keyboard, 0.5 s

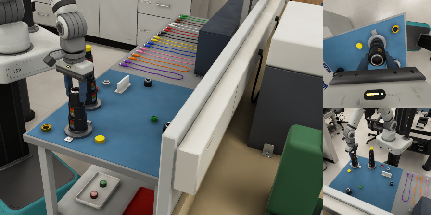R -230 593 1012, 0 100 0, -84 0 54, 44. Base. Camera 732, 3 52 85, 100 -6 0

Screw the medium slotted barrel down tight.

> z11
